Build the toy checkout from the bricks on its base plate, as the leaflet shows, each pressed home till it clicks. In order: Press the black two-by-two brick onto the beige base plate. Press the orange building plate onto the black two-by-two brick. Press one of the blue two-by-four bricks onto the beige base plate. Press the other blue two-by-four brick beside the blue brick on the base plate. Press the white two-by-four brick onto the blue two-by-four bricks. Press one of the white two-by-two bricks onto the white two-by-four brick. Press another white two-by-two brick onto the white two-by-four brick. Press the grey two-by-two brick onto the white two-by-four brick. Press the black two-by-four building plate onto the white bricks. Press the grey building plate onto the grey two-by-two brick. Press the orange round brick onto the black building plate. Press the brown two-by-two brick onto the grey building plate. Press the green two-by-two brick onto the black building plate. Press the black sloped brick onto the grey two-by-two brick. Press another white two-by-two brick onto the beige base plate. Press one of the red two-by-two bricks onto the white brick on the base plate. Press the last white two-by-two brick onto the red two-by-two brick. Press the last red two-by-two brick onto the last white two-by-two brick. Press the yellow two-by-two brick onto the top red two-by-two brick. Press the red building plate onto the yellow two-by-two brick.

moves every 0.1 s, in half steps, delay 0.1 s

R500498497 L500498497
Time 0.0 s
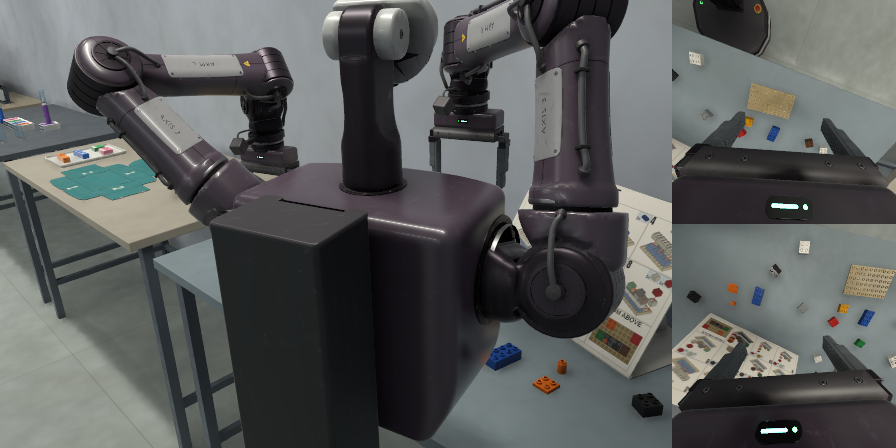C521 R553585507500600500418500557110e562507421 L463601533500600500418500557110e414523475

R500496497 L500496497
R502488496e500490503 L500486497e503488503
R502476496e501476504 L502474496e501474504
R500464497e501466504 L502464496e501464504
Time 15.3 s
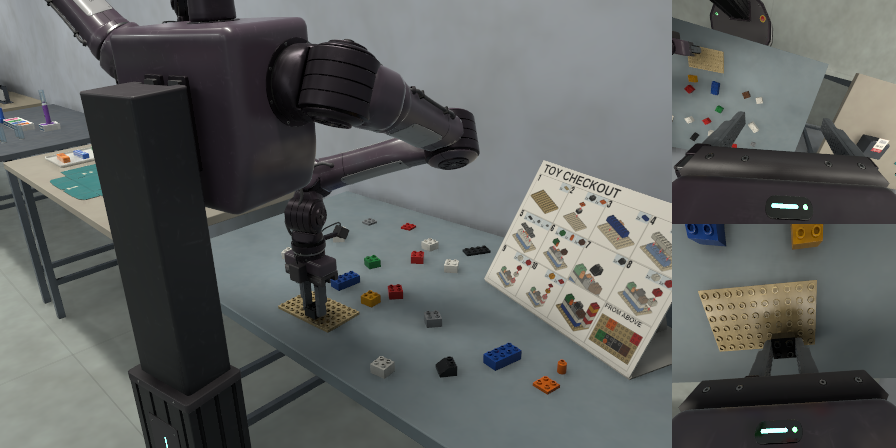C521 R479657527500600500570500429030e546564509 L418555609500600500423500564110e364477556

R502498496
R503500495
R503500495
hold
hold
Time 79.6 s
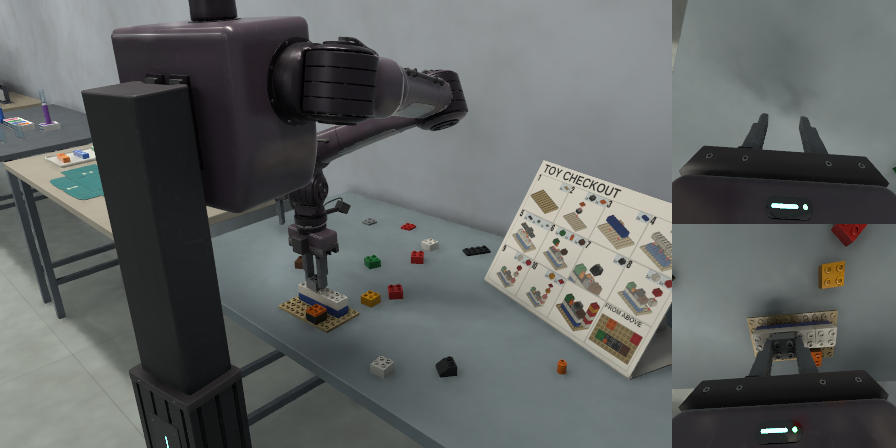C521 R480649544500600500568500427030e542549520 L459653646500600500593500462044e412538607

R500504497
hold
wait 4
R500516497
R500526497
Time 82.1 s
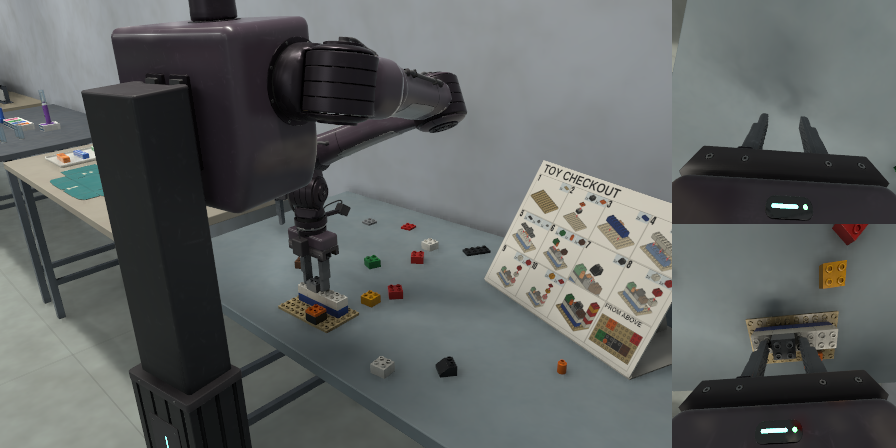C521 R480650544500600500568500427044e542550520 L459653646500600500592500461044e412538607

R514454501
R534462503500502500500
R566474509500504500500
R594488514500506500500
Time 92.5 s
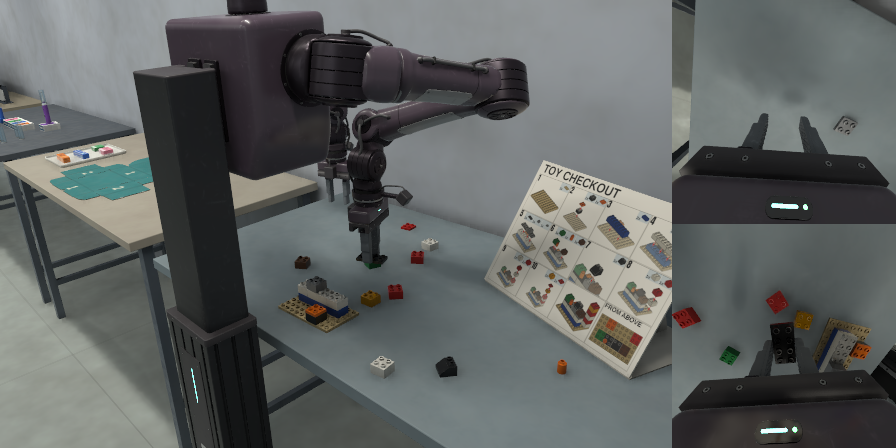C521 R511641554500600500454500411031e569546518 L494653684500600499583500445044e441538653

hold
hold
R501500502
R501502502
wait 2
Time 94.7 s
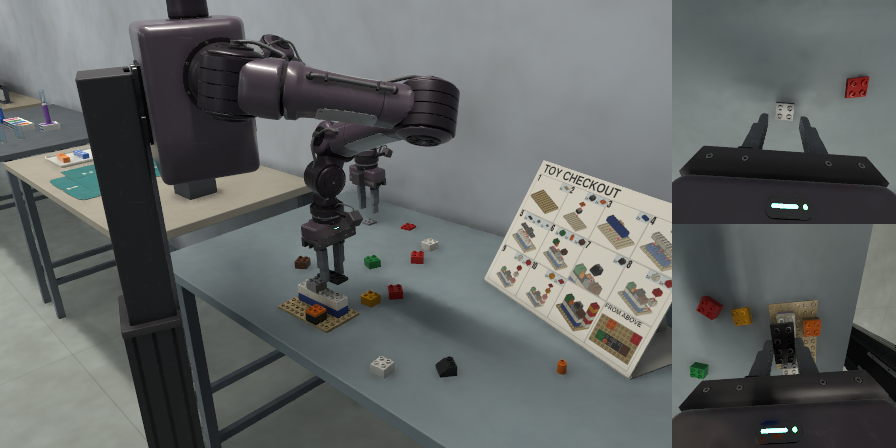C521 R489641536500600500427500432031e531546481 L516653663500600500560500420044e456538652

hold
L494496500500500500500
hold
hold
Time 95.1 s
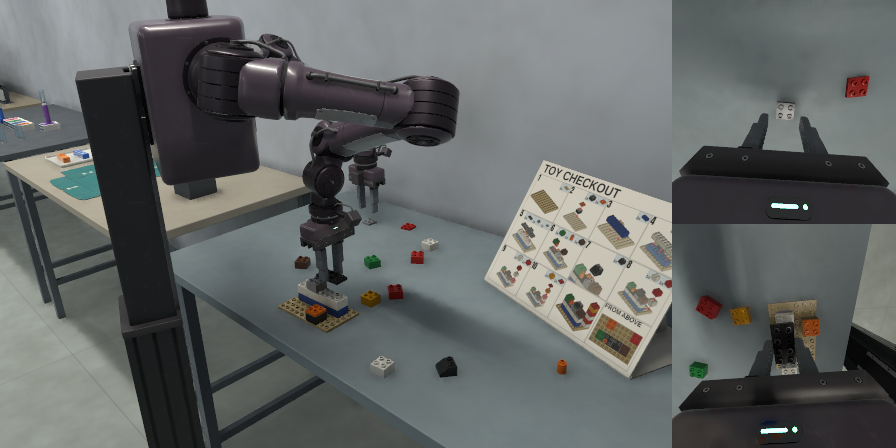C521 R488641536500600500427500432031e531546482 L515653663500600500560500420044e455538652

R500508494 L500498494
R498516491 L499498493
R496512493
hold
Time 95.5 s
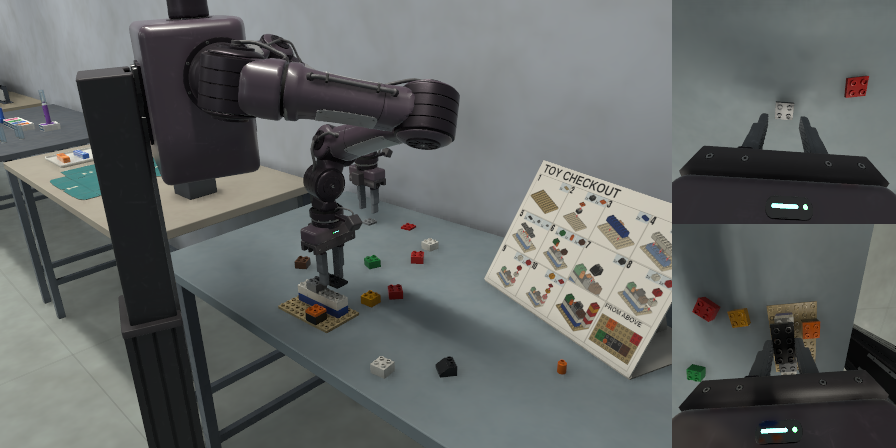C521 R488644535500600500427500432031e531547481 L515653663500600500560500420044e455538652

hold
hold
hold
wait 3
R497518497 L500518497
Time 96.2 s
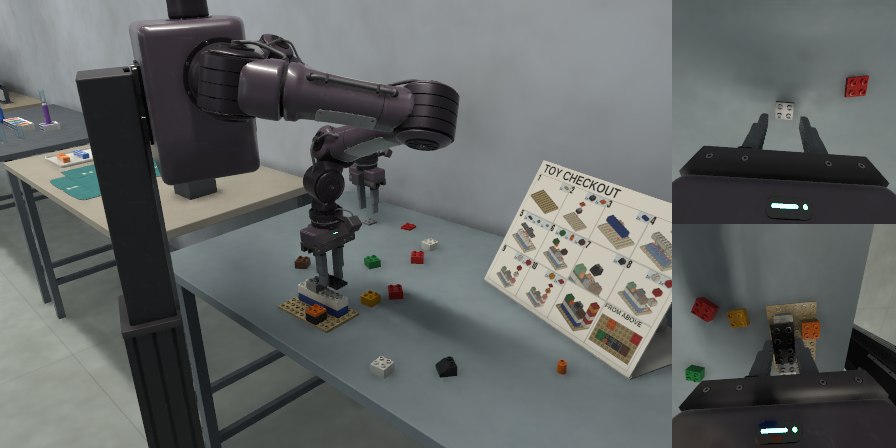C521 R488644535500600500427500432031e531547481 L515653663500600500560500420044e455538652

R497534497 L500536497
R497530497500502500500 L500540497
R499518498 L500532497
R497508500500500500500 L499518496
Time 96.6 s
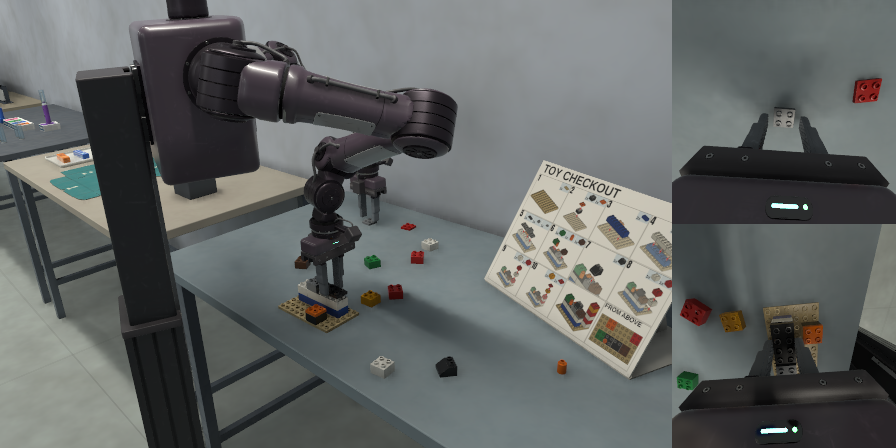C521 R488649535500600500426500432031e530550481 L516660663500600500560500420044e458542650

R494502500 L496506498
L497500500
R499502498
R499504498
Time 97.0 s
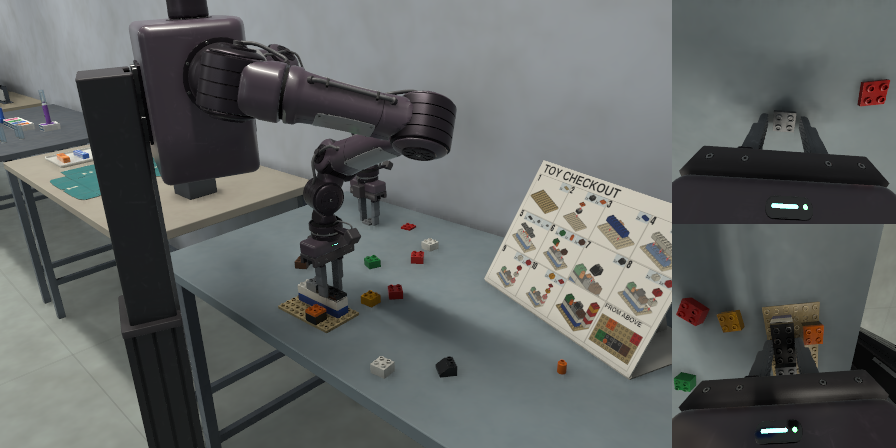C521 R488650535500600500427500432031e530551482 L515662663500600500560500420044e458544649

R499504498 L499498496
hold
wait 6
L499496498
hold
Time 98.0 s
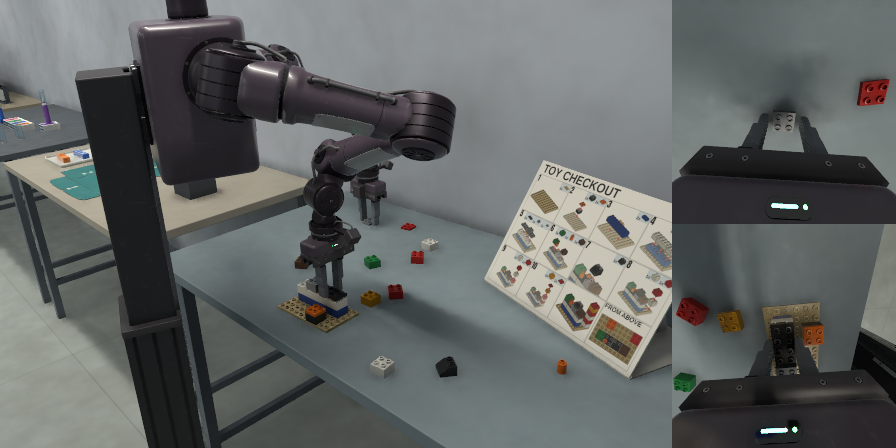C521 R488650535500600500427500432031e530551482 L516662662500600500560500420044e459544649

hold
L499498498
hold
R499506498
R499518498
R499530498
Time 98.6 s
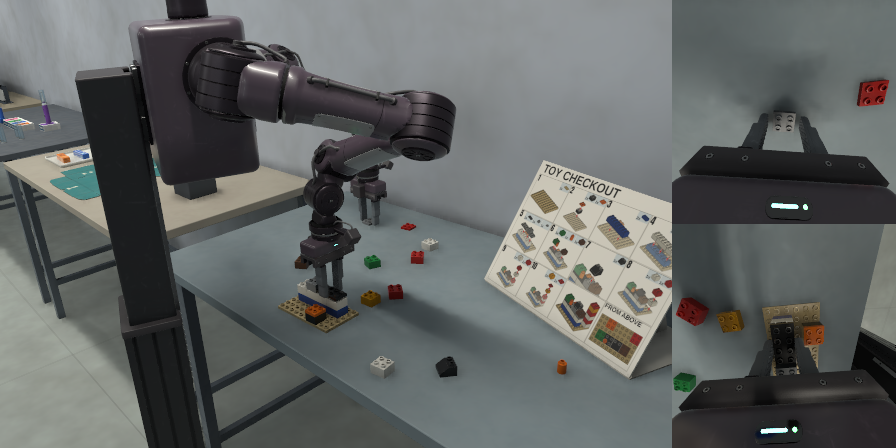C521 R488650535500600500427500432031e530551482 L516662663500600500560500420044e459544649

R499528498
R499518498
R500506497
R500496497
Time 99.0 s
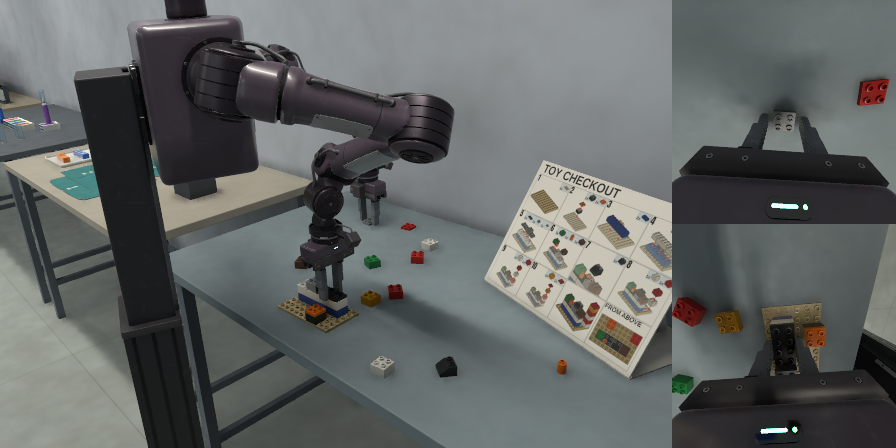C521 R488652535500600500427500432031e529552482 L516662663500600500560500420044e459544649

R500494497
hold
hold
hold
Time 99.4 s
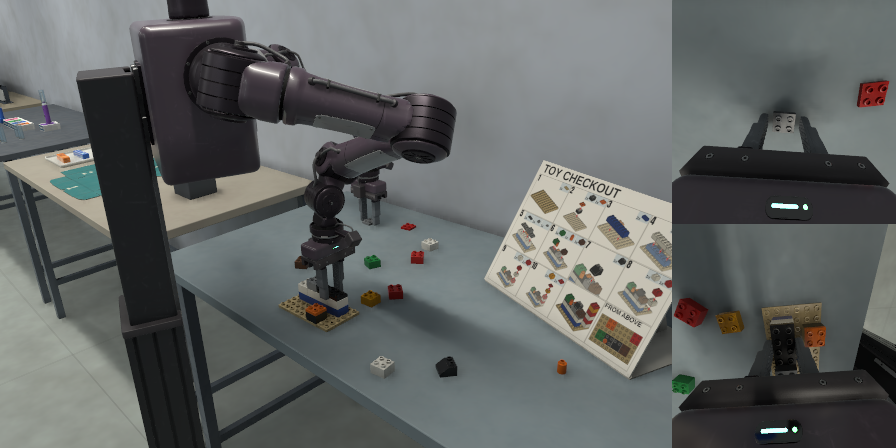C521 R488652535500600500427500432031e529552482 L516662663500600500560500420044e459544649

hold
R499498498500500500513 L499498498501500502460
L497498497501500502460
L497498497500500500460
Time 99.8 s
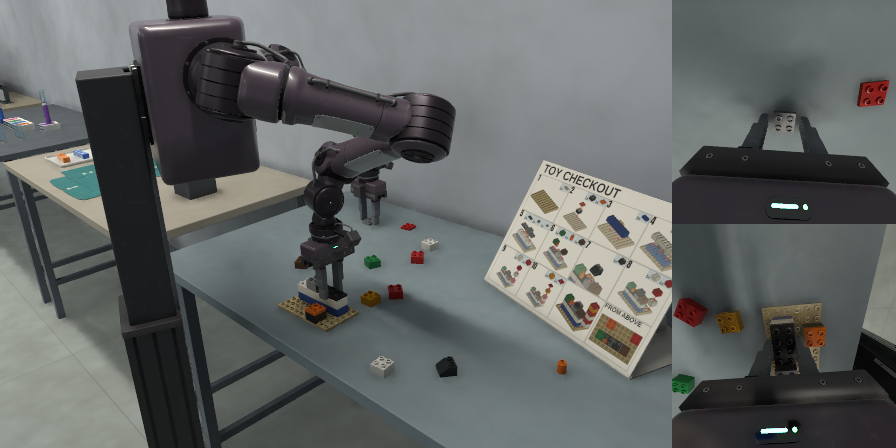C521 R488651535500600500427500432031e529552482 L516662663500600500560500420044e459544649

hold
L497498497500500500467
hold
hold
R499482498 L497480497
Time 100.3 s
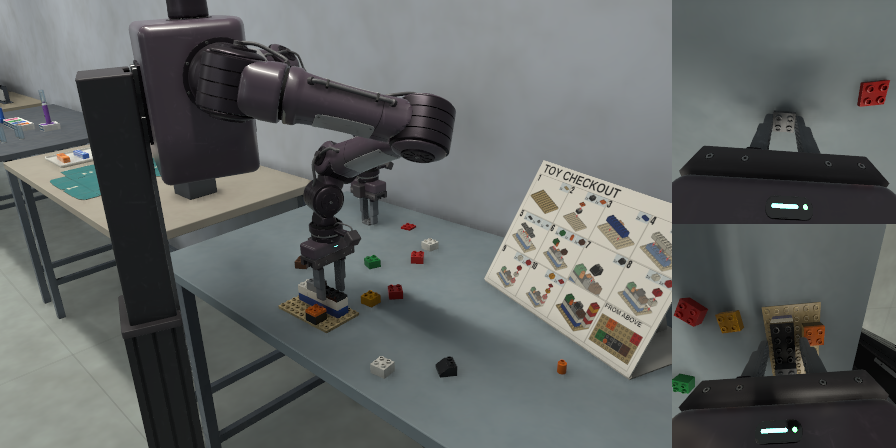C521 R488651535500600500427500432044e529552482 L516662663500600500560500420031e459544649

R500456497e507472499 L499456496
R508448491e510464487 L494444484500504500500
R521456482e508464469 L484450463500512500500
R551472464 L473460431500524500500
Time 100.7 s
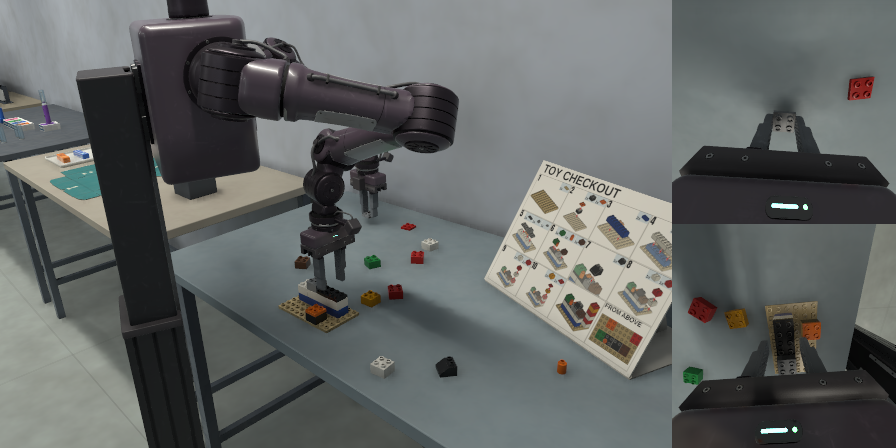C521 R489644535500600500427500432044e531547481 L515655661500600500559500419031e456539651

R582486445 L465470401500536500500
R600498433500502500500 L459478382500542500500
R608506429 L456484375500544500500e487506506
R610510429 L454486376498544501500e496516501
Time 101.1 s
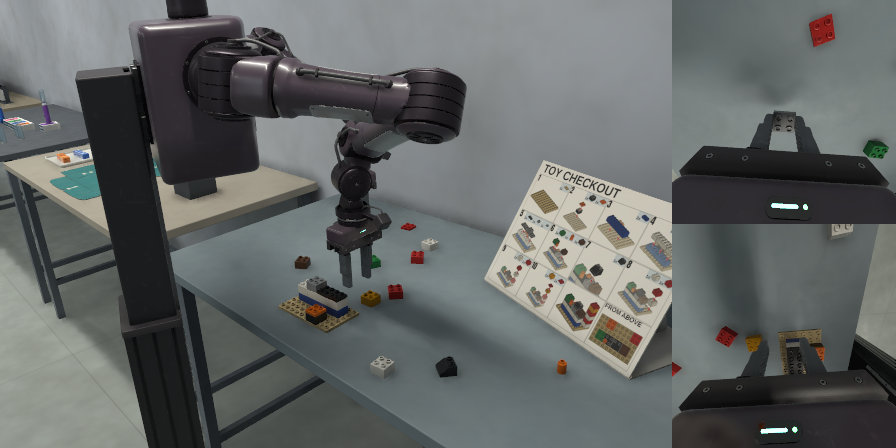C521 R505640524500600500426500433044e529540462 L508648642500600500537500407031e450533655

R610512429500502500500 L453488377498544501500e515506493
R610512432 L454488376500546500500
R609512430e482486463 L454488376500546500500
R610510429e488484476 L454488376498544501500
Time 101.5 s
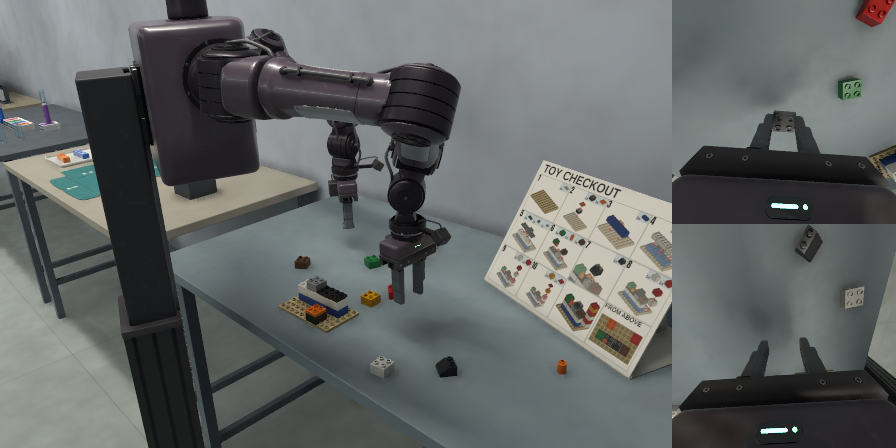C521 R530643509499600500425500434044e523536445 L498645615500600501503501400031e452534654

R609510430 L456490377498544501500
R609510430500502500500 L454490376500544500500
R610512432 L454488379500544500500
R610510432 L454488379498544501500
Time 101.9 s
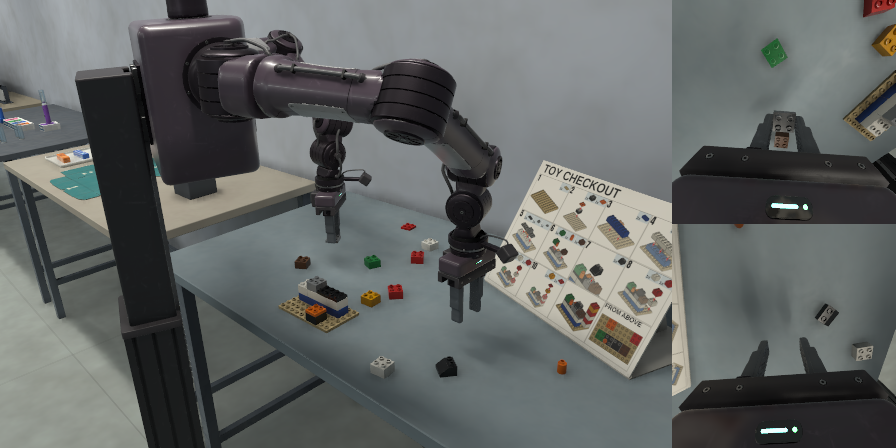C521 R554646493499600500425499434044e521534442 L489643587500600501469501405031e464536646

R607510432499502498500 L454488379498544501500
R599514437 L458492389500544500500
R587516444 L461498402500542500500
R562518462 L471508430498530501500
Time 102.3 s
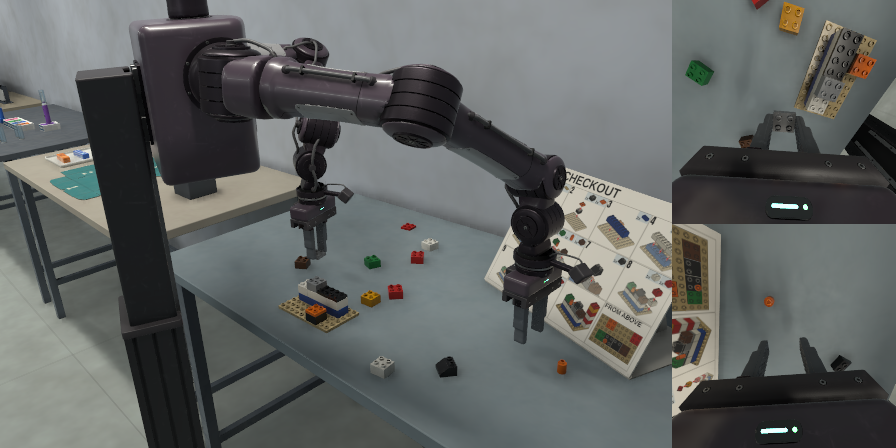C521 R579649478499600500424499435044e524537448 L479641561500600501439500421031e481540627

R539518477 L479516457498518501500e520514449
R516514491 L489512481499510498500
L495504494
hold
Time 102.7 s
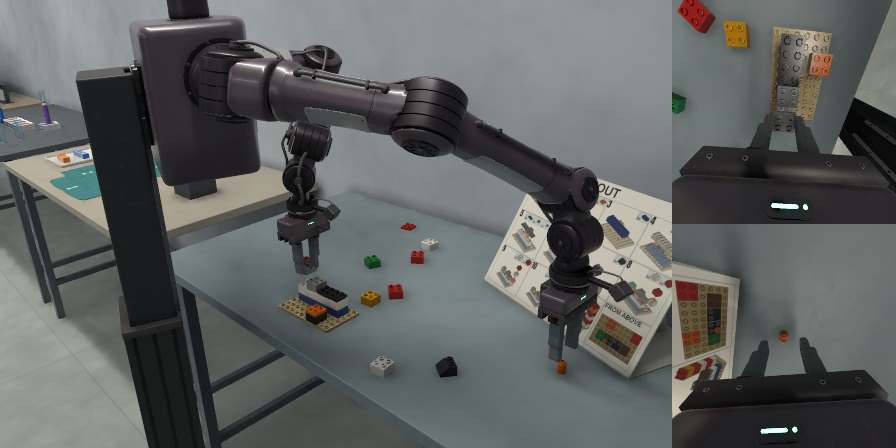C521 R589653472499600500424499435044e527542457 L475643549500600500426500432031e486543615

hold
hold
R497498500
hold
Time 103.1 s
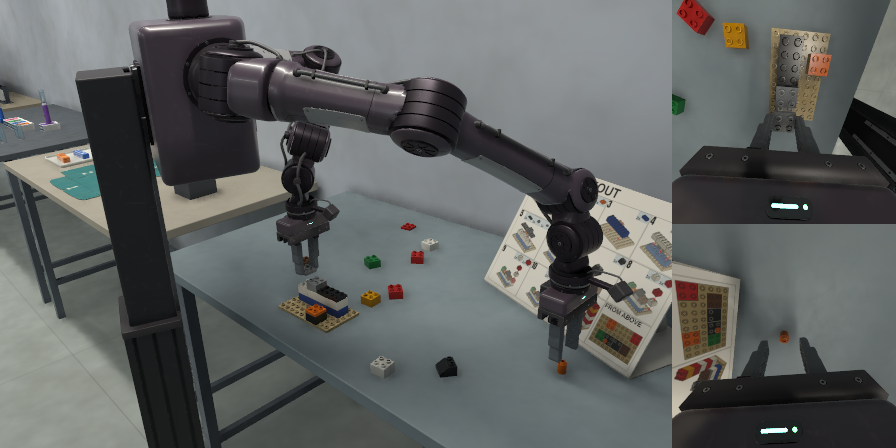C521 R589653472499600500424500435044e527542457 L475643549500600500426500432031e486544615

L497500503
R494496502 L497502505
hold
hold
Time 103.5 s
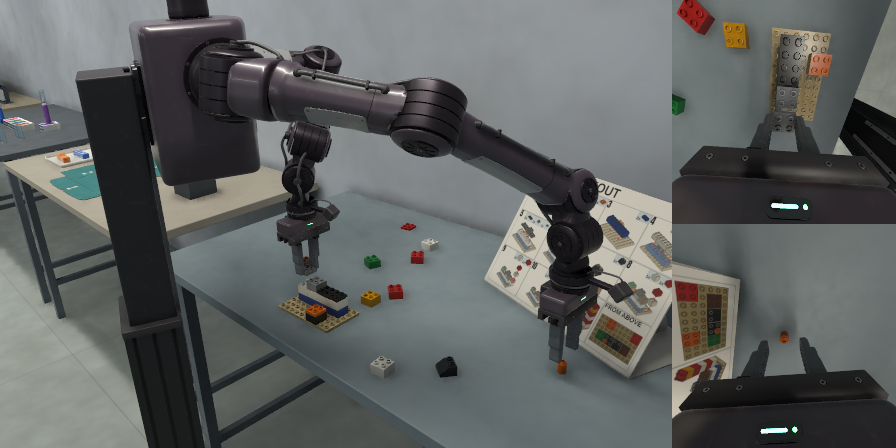C521 R589653472499600500424499435044e527542457 L475644550500600500426500432031e486544616

hold
hold
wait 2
R496514501 L496516501
R494530500 L493532498
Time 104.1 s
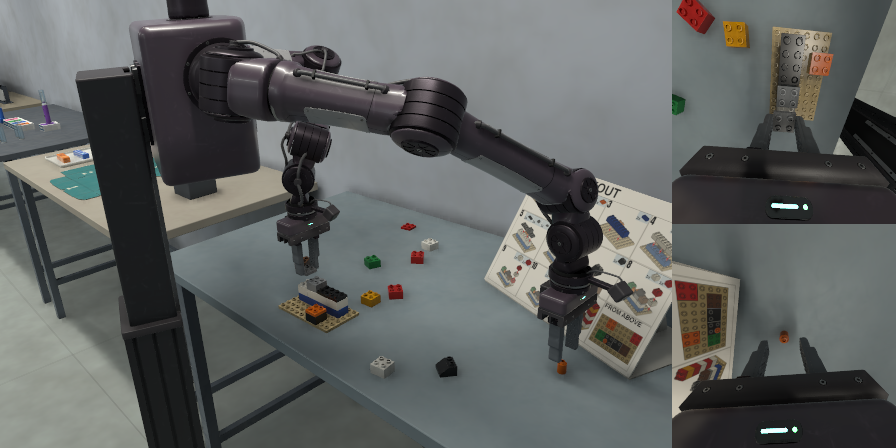C521 R589655472500600500424500435044e527543457 L475645550500600500427500432031e486545615

R496534498 L494528500
R497526500500502497500 L497516500
R496514501 L497508500
R497504500 L500502497
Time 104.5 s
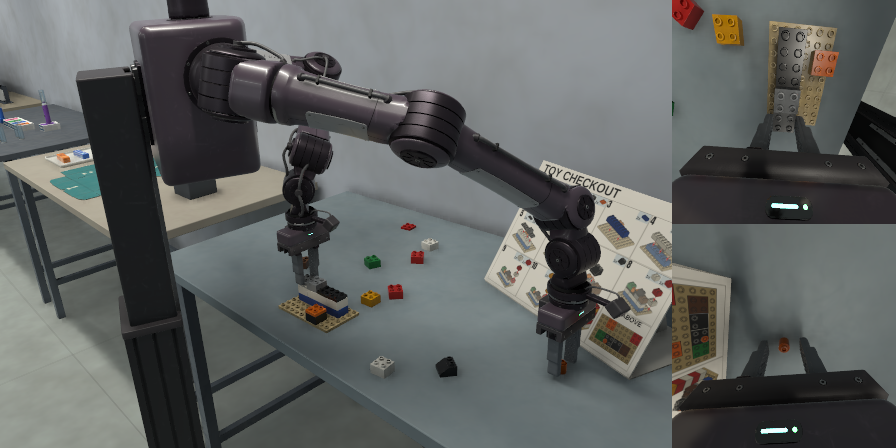C521 R589661472500600500424500435044e527547460 L474650549500600500426500432031e486547614

hold
R496498501 L500500500
L498504501
hold
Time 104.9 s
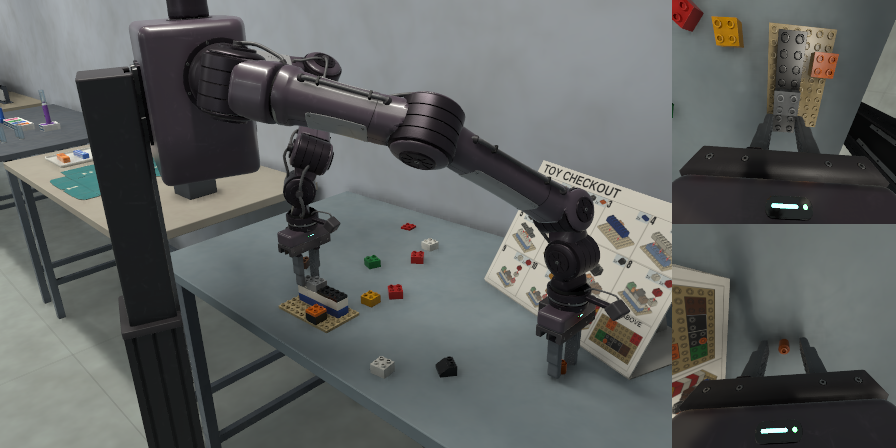C521 R589661472500600500424500435044e527548460 L475650549500600500426500432031e486548614

L496502501
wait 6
R496496501
hold
hold
L496514501
L496526501
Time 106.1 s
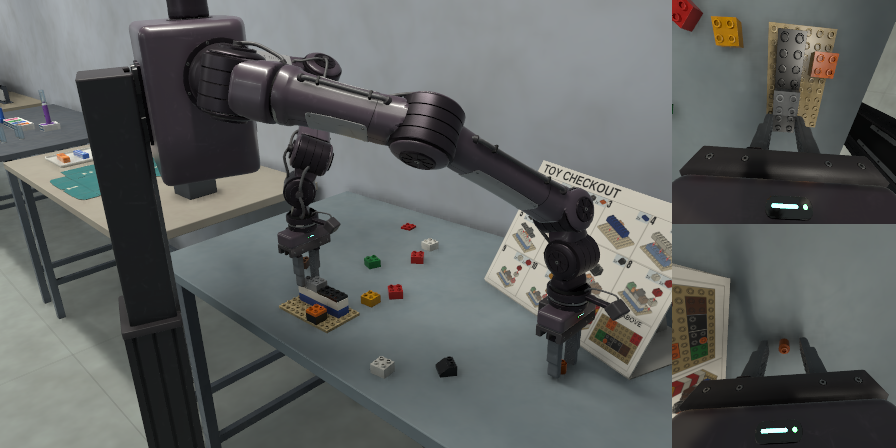C521 R589661472500600500424500435044e527548460 L475650549500600500426500432031e486548614

L497522503
L497518503
L497508503
L497498503
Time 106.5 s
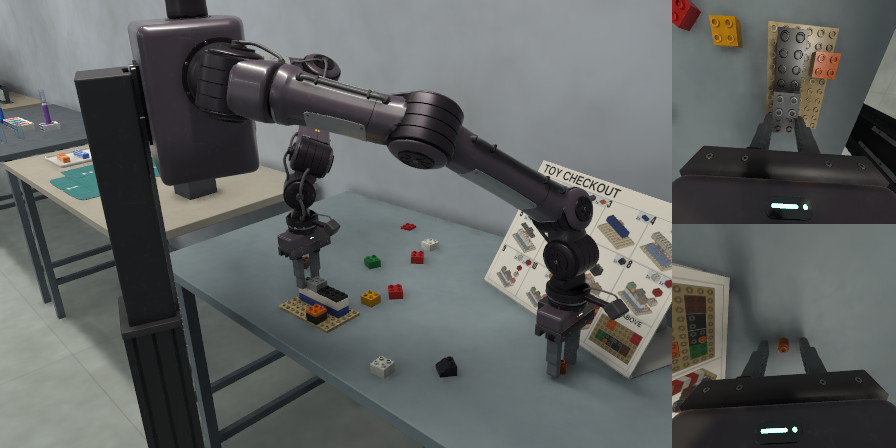C521 R589661472500600500424500435044e527548460 L475652549500600500426500432031e486548614

hold
R496494501 L496496501
hold
hold
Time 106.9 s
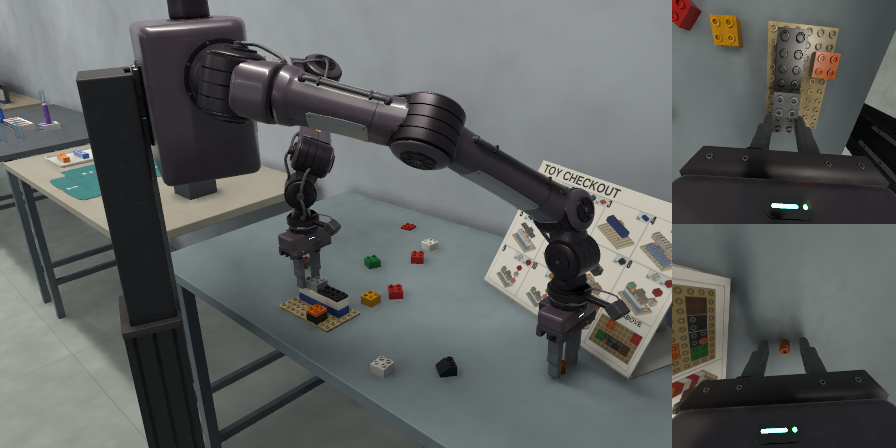C521 R589661472500600500424500435044e527548460 L475652549500600500427500432031e486548614

hold
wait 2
L497498500
hold
hold
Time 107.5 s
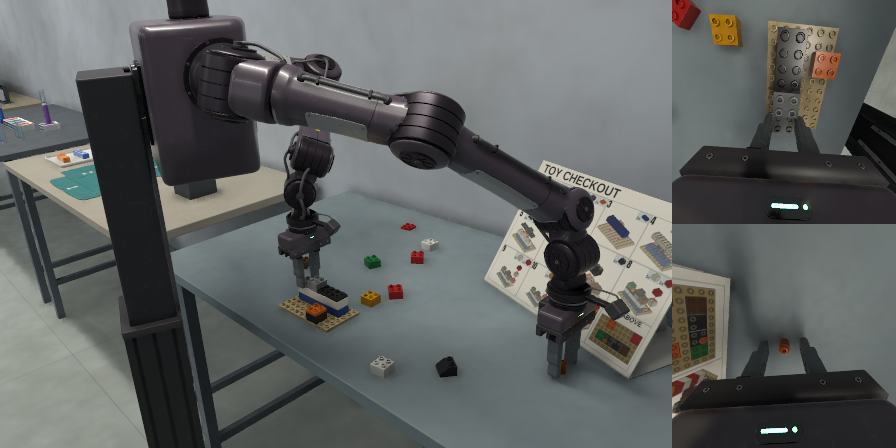C521 R589661472500600500424500435044e527548460 L475651549500600500427500432031e486548614

hold
R496498501500500500460 L497500500500500500513
R496498501500500500460
R496496501500500500460
L498498501
